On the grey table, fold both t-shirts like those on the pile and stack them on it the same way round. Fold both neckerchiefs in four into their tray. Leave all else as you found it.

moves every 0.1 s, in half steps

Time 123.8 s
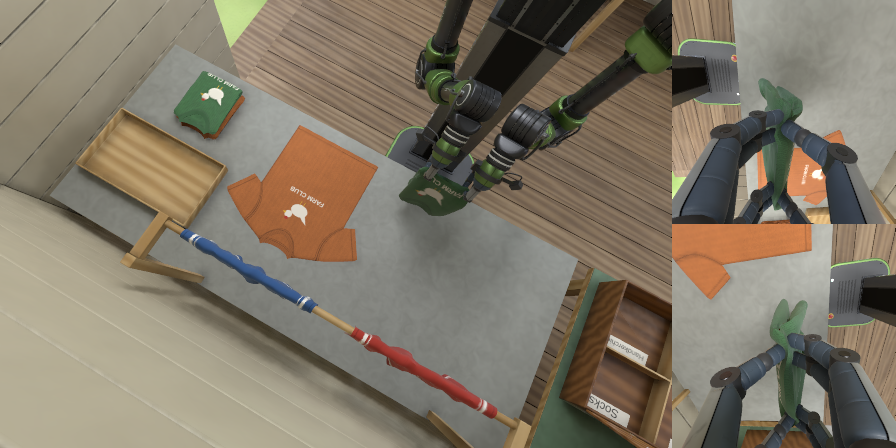C576 R574718344497600492550509586001t500494644i512511647m488512646e585721426 L600718330496600492450491414000t500505643i512492646m488488645e668721381

B499496500
B501494500
B500487500
B500481500
B499475500
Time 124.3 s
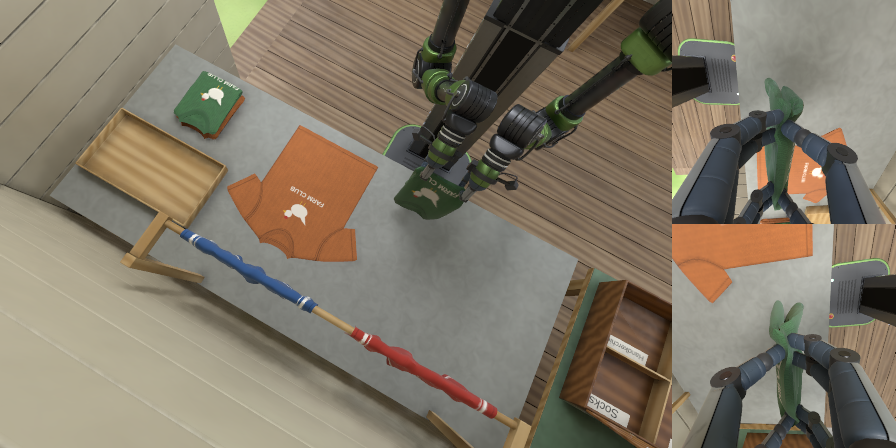C576 R571718345496600493550508586001t500494644i512511647m488512646e581721429 L596718331496600493450491414000t500505643i512492646m488488645e663721383

B499469500
B499464500
B500460500
B500456500
B500451500
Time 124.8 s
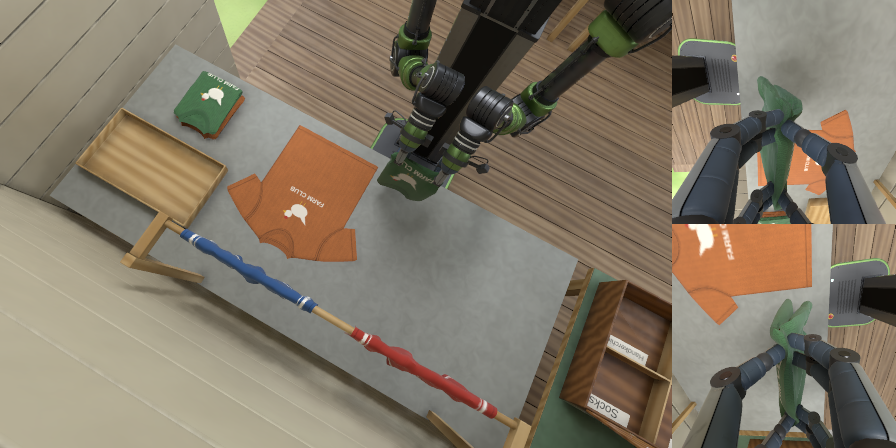C576 R553718355496600493550508586001t500494644i512511647m488512646e565721438 L578718341496600493450491414000t500505643i512492646m488488645e647721393

B500446500
B500442500
B500438500
B500435500
B499433500
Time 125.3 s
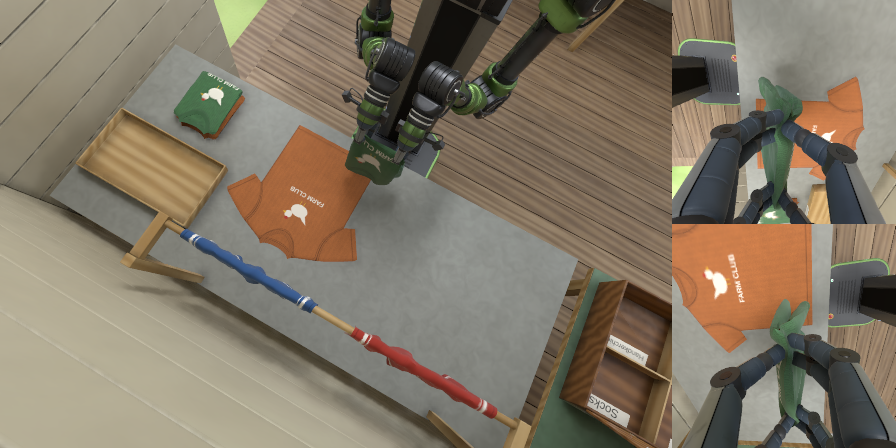C576 R525718371496600493550508586001t500494644i512511647m488512646e538721453 L551718357496600492450491414000t500505643i512492646m488488645e621721407

B499431500
B500428501
B500426501
B500425500
B499425499
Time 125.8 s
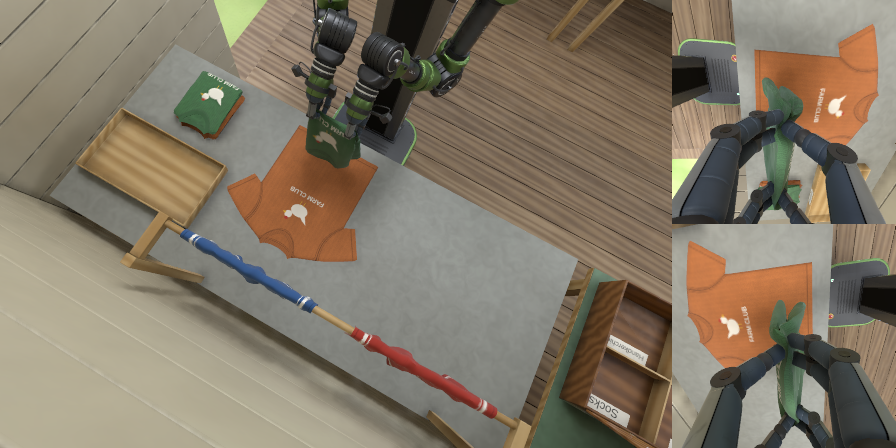C576 R493718389496600493550508586001t500494644i512511647m488512646e506721471 L518718375496600492450491414000t500505643i512492646m488488645e588721425

B500425500
B500425500
B500425500
B499426500
L500498502 B499428501
